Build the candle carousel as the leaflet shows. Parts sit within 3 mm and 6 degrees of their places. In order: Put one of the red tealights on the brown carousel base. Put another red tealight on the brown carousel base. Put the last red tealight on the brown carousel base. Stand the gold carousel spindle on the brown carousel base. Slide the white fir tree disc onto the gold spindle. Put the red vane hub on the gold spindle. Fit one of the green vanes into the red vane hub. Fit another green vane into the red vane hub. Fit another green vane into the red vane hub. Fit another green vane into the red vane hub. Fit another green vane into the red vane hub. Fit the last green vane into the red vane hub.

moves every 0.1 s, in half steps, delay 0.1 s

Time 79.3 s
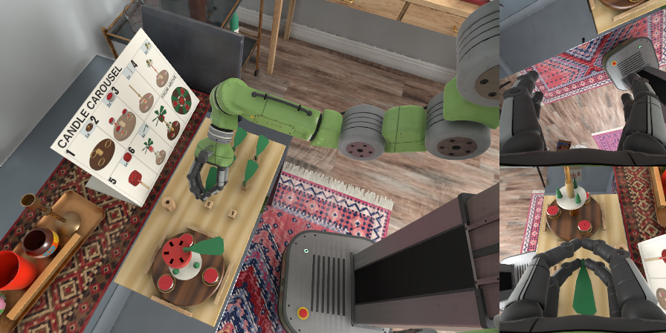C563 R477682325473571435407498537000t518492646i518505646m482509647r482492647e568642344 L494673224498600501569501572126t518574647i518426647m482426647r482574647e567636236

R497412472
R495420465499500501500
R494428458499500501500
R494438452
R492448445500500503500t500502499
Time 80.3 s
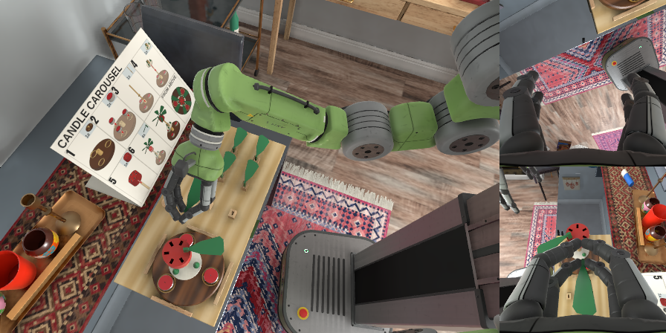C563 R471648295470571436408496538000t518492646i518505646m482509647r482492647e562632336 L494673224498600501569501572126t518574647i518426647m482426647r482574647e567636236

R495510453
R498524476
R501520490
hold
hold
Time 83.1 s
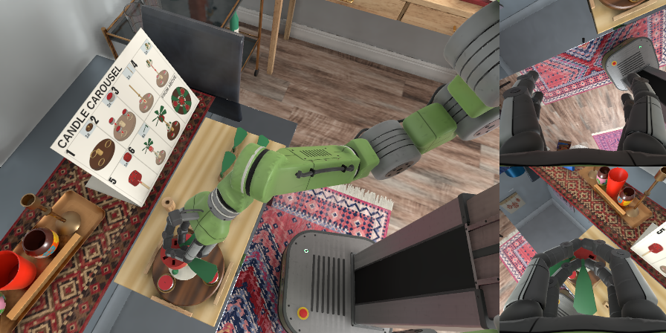C563 R470656284438574474462501593000t518492646i518505646m482509647r482492647e575637329 L494673224498600501569501572126t518574647i518426647m482426647r482574647e567636236

R504500496500536500500
R503500494501536501500
R503500494501534501500
R504502496500520500500
hold
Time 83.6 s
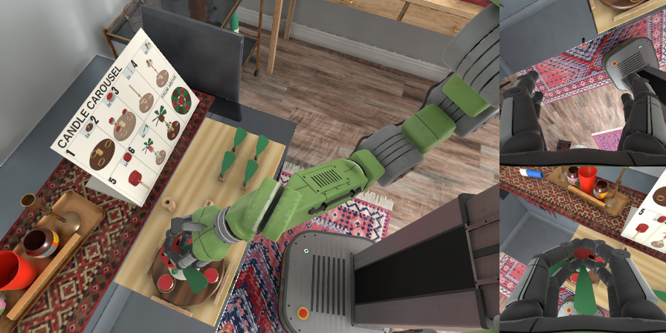C563 R470656283433574494491500600000t518492646i518505646m482509647r482492647e574636325 L494673224498600501569501572126t518574647i518426647m482426647r482574647e567636236

hold
hold
hold
hold
Rt500501499i500498499m500495498r500505498
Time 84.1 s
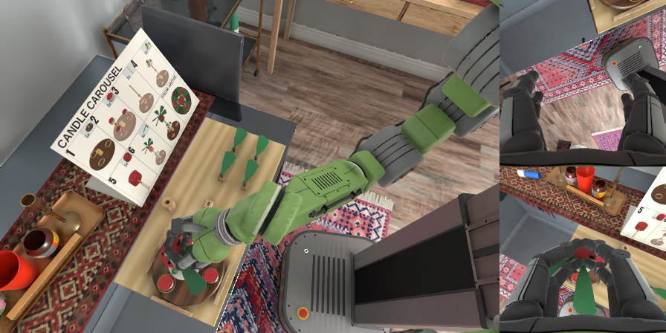C563 R470656283433574494491500600000t518492646i518505646m482509647r482492647e574636325 L494673224498600501569501572126t518574647i518426647m482426647r482574647e567636236

Rt500498500i500503500m500499499r500501499
Rt500495500i500508500m500503499r500496499
Rt500494501i500509501m500505500r500495500
Rm500505500r500495500
Rt500498500m500503500r500497500
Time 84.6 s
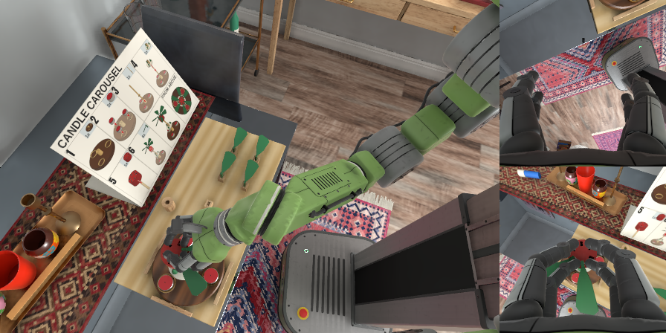C563 R470656283433574494491500600011t518486647i518513647m482513647r482487647e574636325 L494673224498600501569501572126t518574647i518426647m482426647r482574647e567636236

Rm500501500r500499500
Rt500501500i500499500
Ri500499500
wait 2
R501482501
R501462501
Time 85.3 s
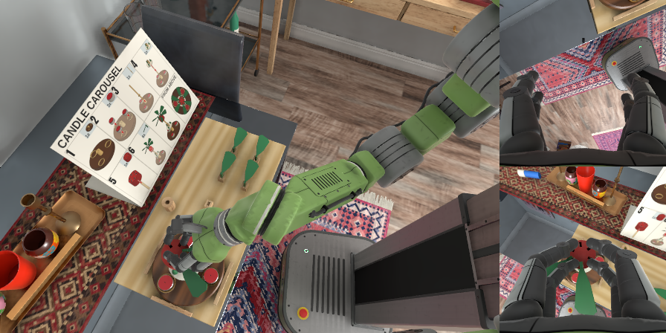C563 R470654283433574494491500600011t518486647i518513647m482514647r482486647e574635325 L494673224498600501569501572126t518574647i518426647m482426647r482574647e567636236

R500444506499496501500
R499438510499490501500
R492456517500486500500
R485486527500484500500
R482520541500480500500
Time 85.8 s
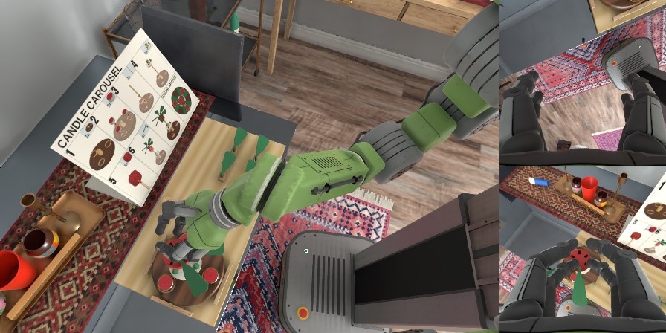C563 R468643287434574487481500598011t518486647i518513647m482514647r482486647e571631326 L494673224498600501569501572126t518574647i518426647m482426647r482574647e567636236

R482546553500476503500
R488566564500472503500
R497574572499468501500
R509574576499466501500
R521572576500466503500
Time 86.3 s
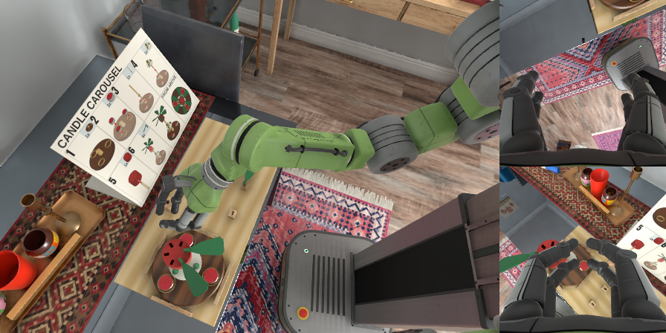C563 R466659304439573469455501589011t518486647i518513647m482514647r482486647e576638334 L494673224498600501569501572126t518574647i518426647m482426647r482574647e567636236

R532572573500466503500e524528521 Le497494500
R542570572501466501500
R550566569501466501500
R559562566500466500500
R564560563500466500500
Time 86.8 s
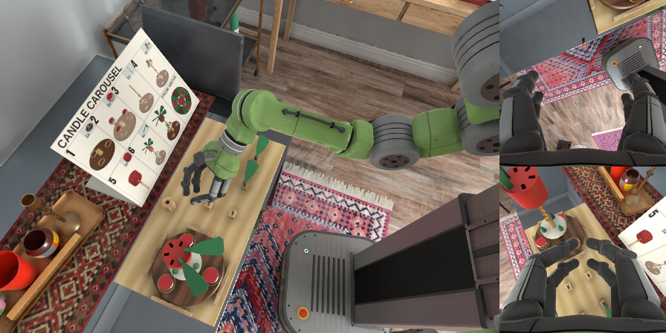C563 R478677322451572451430500571011t518486647i518513647m482514647r482486647e584644339 L494673224498600501569501572126t518574647i518426647m482426647r482574647e567636236

R567558560499466501500
R571556559500466500500
R574558556500466500500
R570560549500468500500
R563564542500472500500
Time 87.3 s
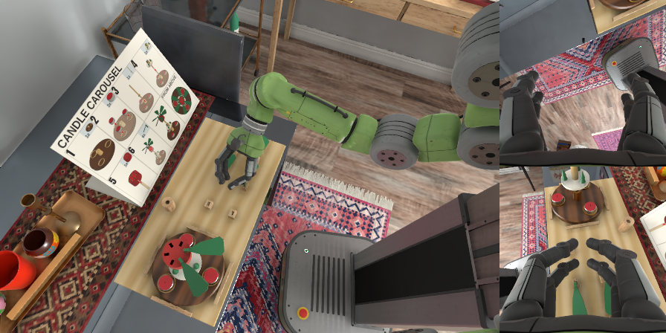C563 R497692337467570437411499546011t518486647i518513647m482514647r482486647e586646341 L494673224498600501569501572126t518574647i518426647m482426647r482574647e567636236

R543562528501480499500
R523556514501488499500
R509534506501494499500
hold
hold
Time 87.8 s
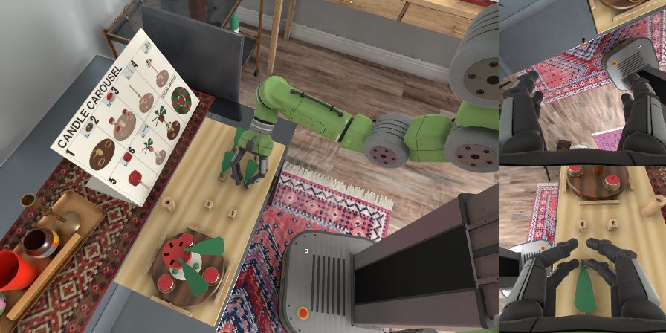C563 R503703341474570434407500537011t518486647i518513647m482514647r482486647e584648342 L494673225498600501569501572126t518574647i518426647m482426647r482574647e567636236

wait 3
R501502499
hold
hold
R500502500
hold
R500504500e497488503
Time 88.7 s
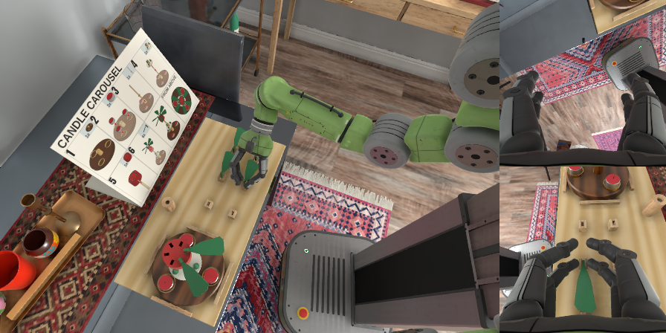C563 R503703341474571434407500537011t518486647i518513647m482514647r482486647e584648342 L494673224498600501569501572126t518574647i518426647m482426647r482574647e567636236

R501514499
R500524500
R501520501
hold
R501502499
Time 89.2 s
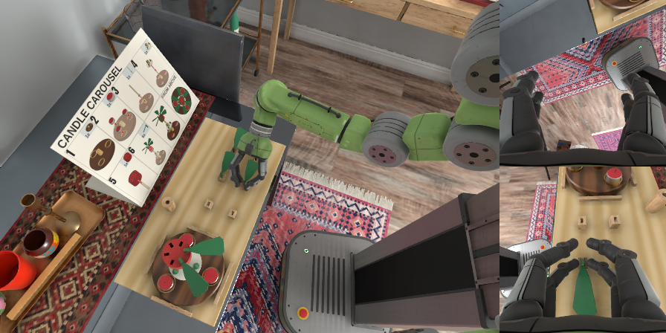C563 R503706341474571434407500537011t518486647i518513647m482514647r482486647e584648343 L494673225498600501569501572126t518574647i518426647m482426647r482574647e567636236

R501502499
Rt500503500i500497500m500497500r500503500
Rt500505500i500495500m500495500r500506500
Rt500505500i500495500m500495500
Rt500505500i500494500m500495500r500506500
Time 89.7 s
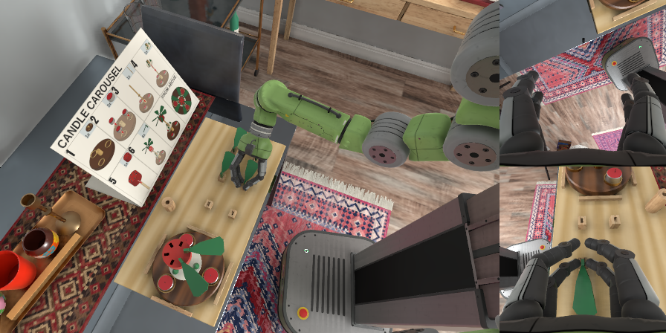C563 R503706341474571434407500537002t518491647i518509647m482510647r482490647e584648343 L494673224498600501569501572126t518574647i518426647m482426647r482574647e567636236

R503498500t500505500i500495500m500495500r500506500
R503486500t500503498i500494497m500494497r500507497
R501472499t500511493i500482489m500480489r500520488
R497456494t500506496i500490494m500488494r500512493
R494444489t500501500i500498499m500496498r500504498
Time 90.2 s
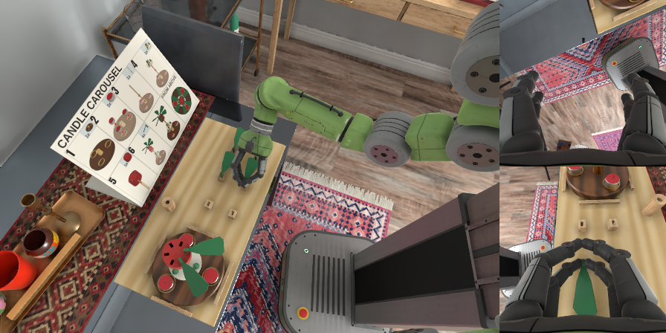C563 R503700341474571434407500537000t518494645i518505645m482508646r482493646e584646342 L494673225498600501569501572126t518574647i518426647m482426647r482574647e567636236

R486434472500498503500i500499499m500496498
R475428454t500501499
R470426442501500501500
R464430437t500501499
R464432434500500503500t500502500i500497499
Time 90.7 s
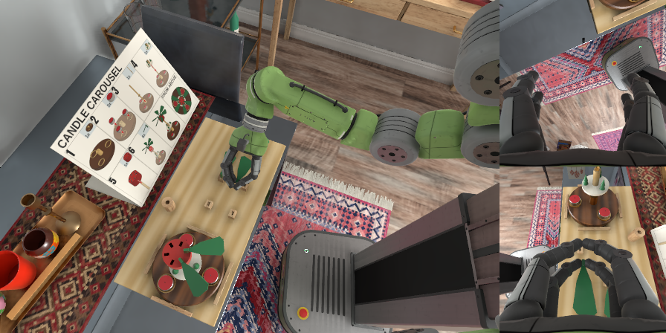C563 R496681328473572436407498537000t518493646i518506645m482509646r482492647e584641340 L494673224498600501569501572126t518574647i518426647m482426647r482574647e567636236

R462432433
R462434433500500503500
R464434434
R464432434500500503500
R464432434e457482492 Le499494499
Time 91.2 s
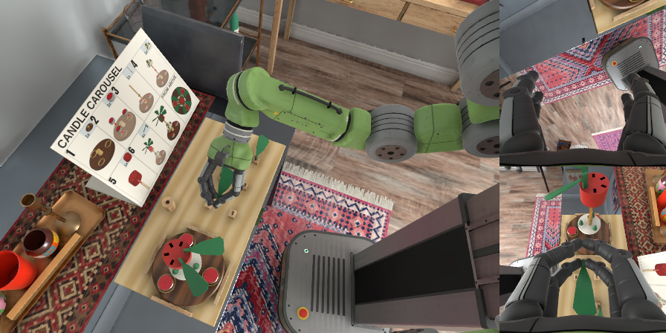C563 R485662310472572436407496536000t518493646i518507646m482509646r482492647e577636339 L494673224498600501569501572126t518574647i518426647m482426647r482574647e567636236

R462434433501500501500e452480489
R462438433503500503500
R462444433
R465454435500500503500
R471474447
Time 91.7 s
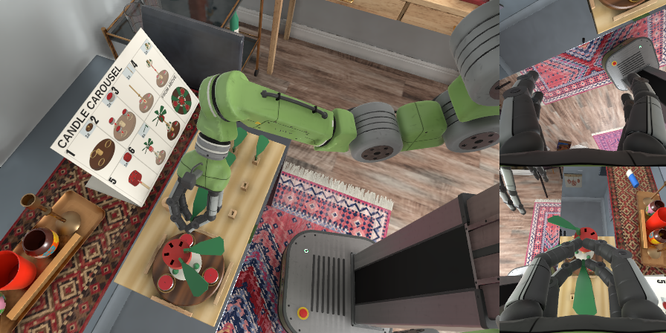C563 R474646292471572438407494536000t518493646i518507646m482509646r482492647e564630335 L494673224498600501569501572126t518574647i518426647m482426647r482574647e568635236

R478498459
R487520476
R494532489
R500524497
R503510500500500503500
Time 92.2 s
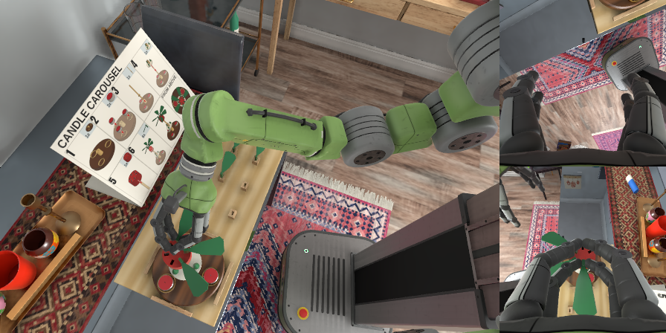C563 R470650285471572437407494536000t518493646i518507646m482509646r482492647e561631333 L494673224498600501569501572126t518574647i518426647m482426647r482574647e568635236

hold
hold
hold
R500512500
R501522499503500500500
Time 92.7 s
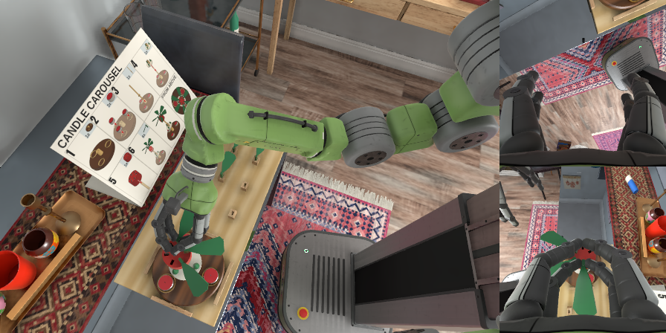C563 R470651285470572437407493536000t518493646i518507646m482509646r482492647e561631333 L494673224498600501569501572126t518574647i518426647m482426647r482574647e568635236

R503526500
R501524501501502501500
R501516501499516499500
R500506500497530497500
R503500500497536497500
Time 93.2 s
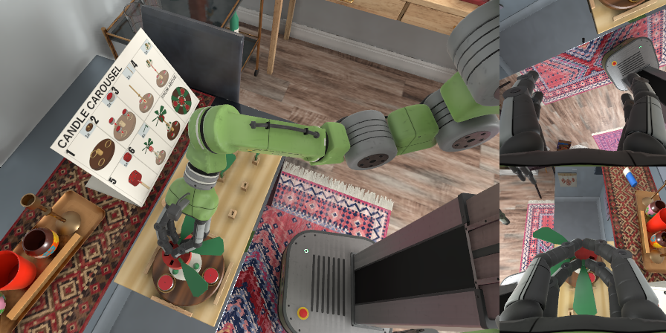C563 R469656285464573441412494546000t518493646i518507646m482509646r482492647e565634333 L494673224498600501569501572126t518574647i518426647m482426647r482574647e568635236

R504500499497536497500
R501500499497536497500
R501500499497538497500
R503502500497538497500
R503500497499536499500
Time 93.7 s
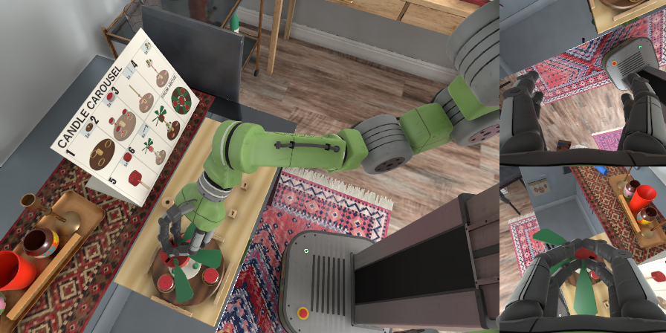C563 R469656285448573455433498574000t518493646i518507646m482509646r482492647e573635331 L494673224498600501569501572126t518574647i518426647m482426647r482574647e567635236

R504500496499536499500
R507502496500538500500
R507502496500538500500
R506500494500536500500
R503500494500536500500
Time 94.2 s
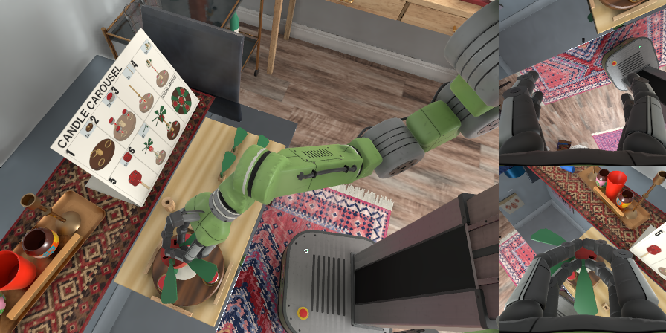C563 R470656284437573475462499593000t518493646i518507646m482509646r482492647e576635329 L494673224498600501569501572126t518574647i518426647m482426647r482574647e567635236

R503500494500538500500
R503500494499538501500
R504502496500534500500e488500480 Le499494499
R504502499500520500500
R503500500500508500500
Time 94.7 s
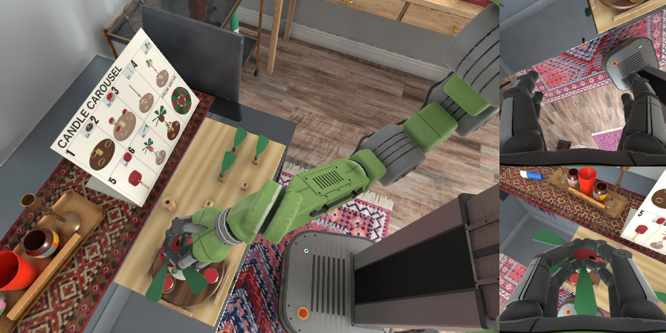C563 R470655283432573494491499600000t518493646i518507646m482509646r482492647e575635325 L494673224498600501569501572126t518574647i518426647m482426647r482574647e568635237

hold
hold
hold
hold
hold
R503502503
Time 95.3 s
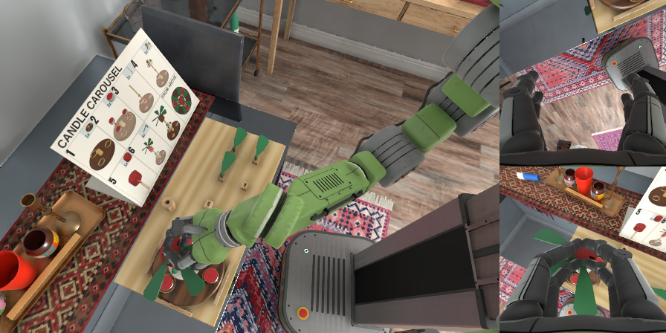C563 R470655283432573495492499600000t518493646i518507646m482509646r482492647e574635325 L494673224498600501569501572126t518574647i518426647m482426647r482574647e568635236

hold
hold
hold
R503502500t500501499i500497499m500496498r500504498
Rt500498500i500501500m500499499r500500499
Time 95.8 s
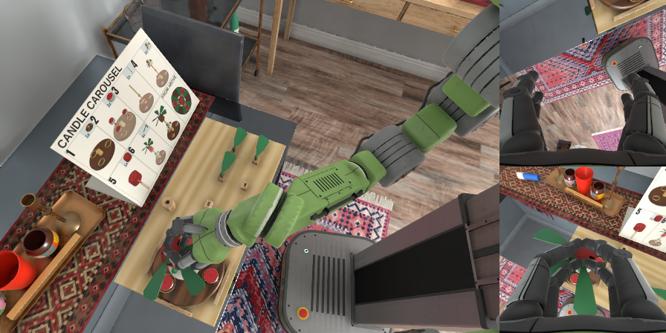C563 R470655283432573495492499600000t518493646i518507646m482509646r482492647e575635325 L494673224498600501569501572126t518574647i518426647m482426647r482574647e568635236

R501504501t500494500i500506501m500503500r500496500
Rt500494500i500507500m500504500r500495500
Ri500506500m500504500r500495500
Ri500503500r500497500
Rr500499500
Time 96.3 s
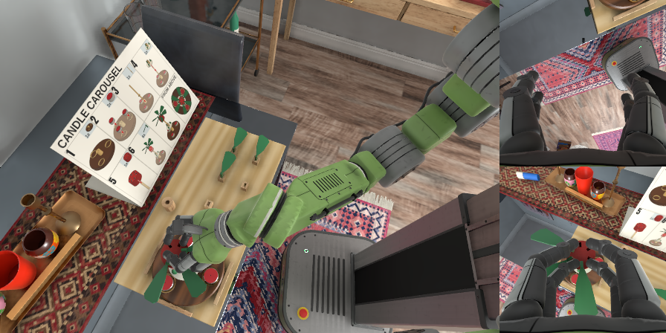C563 R470656283432573495492499600011t518487646i518513646m482514646r482486646e575635325 L494673224498600501569501572126t518574647i518426647m482426647r482574647e568635236

hold
hold
R503480500
R503462503500498500500
R506456514501494501500
R509464528500490500500
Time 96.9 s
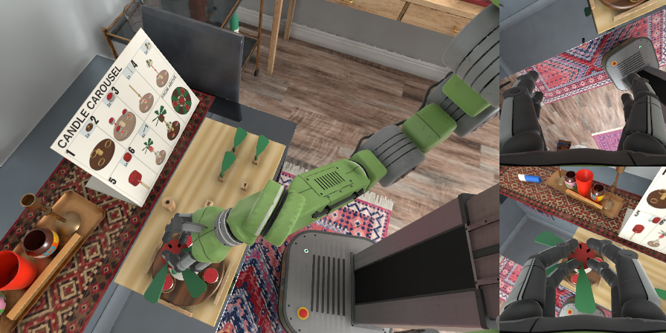C563 R470650284432573494491499600011t518487646i518514646m482514646r482486646e574633325 L494673224498600501569501572126t518574647i518426647m482426647r482574647e568635236

R510480547499486501500
R513500563499480501500
R518520579500472500500
R521536587500466500500
R522548592499464501500
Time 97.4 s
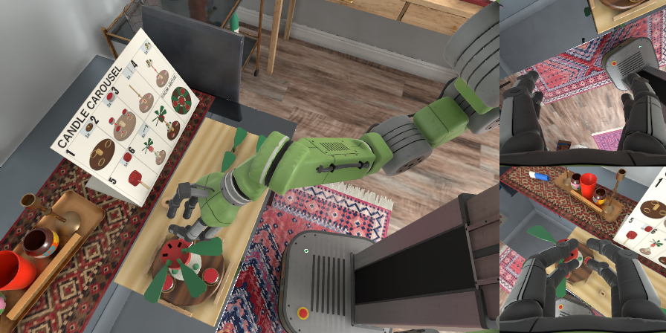C563 R473649299434573481471499596011t518487646i518514646m482514646r482486646e584636334 L494673224498600501569501572126t518574647i518426647m482426647r482574647e568635236

R521552590500464503500
R519556586501464501500
R519558583500462500500
R519564583500462500500
R518566582500462500500
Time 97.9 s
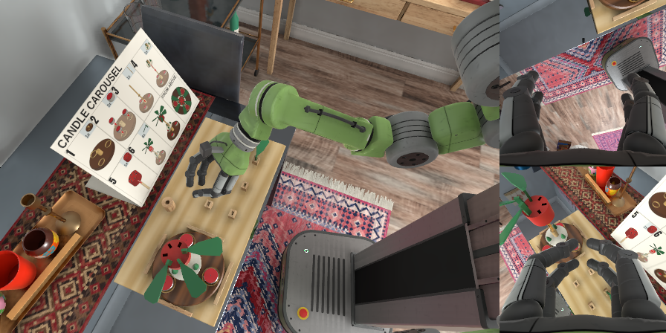C563 R479664322444572459441500580011t518487646i518514646m482514646r482486646e588640338 L494673224498600501569501572126t518574647i518426647m482426647r482574647e567635236

R518568579500462500500
R518572573499464501500
R515578565500464500500
R512582556500464500500
R512584545500468500500
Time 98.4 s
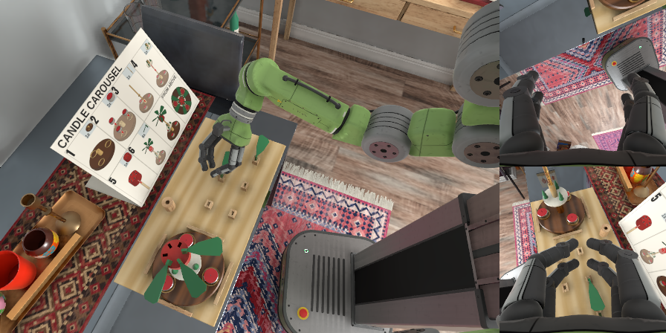C563 R484683342461571441416500555011t518487646i518514646m482514646r482486646e576642346 L494673224498600501569501572126t518574647i518426647m482426647r482574647e568635236

R510582532501472501500
R506574520501480501500
R503562508501486499500
R503536503
R501512499
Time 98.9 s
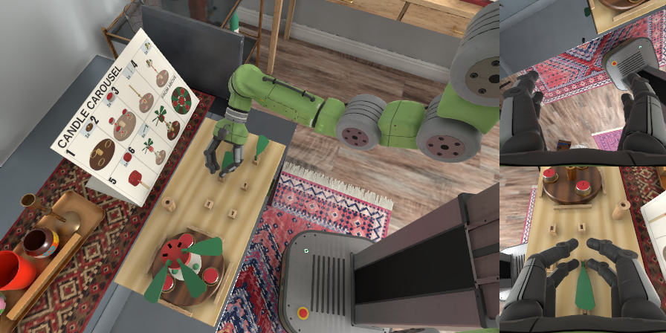C563 R486703348474570433407500536011t518487646i518514646m482514646r482486646e567644352 L494673225498600501569501572126t518574647i518426647m482426647r482574647e568635236

hold
R501500499501500501500
hold
hold
hold
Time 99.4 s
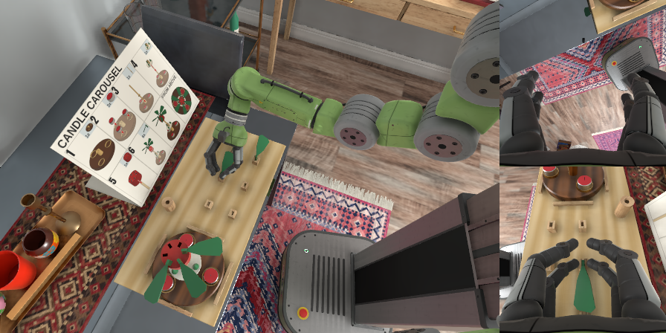C563 R485703348474571434407500536011t518487646i518514646m482514646r482486646e567644352 L494673225498600501569501572126t518574647i518426647m482426647r482574647e568635236

hold
hold
R501502499
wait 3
R501514499
R501524499
R501518499
hold
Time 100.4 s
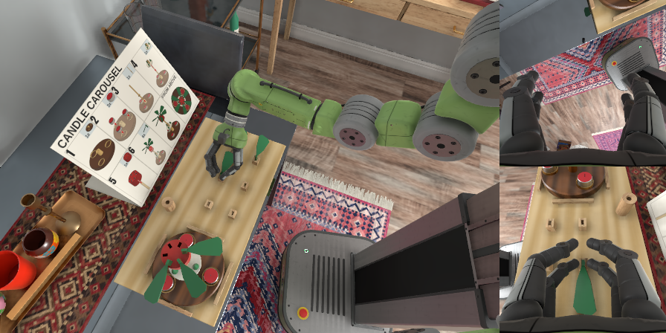C563 R485706348474571434407500536011t518487646i518514646m482514646r482486646e567645352 L494673225498600501569501572126t518574647i518426647m482426647r482574647e568635236

hold
hold
Rt500504500i500496500m500496500r500505500
hold
Rt500504500i500496500m500496500r500505500
Rt500504500i500496500m500496500r500505500
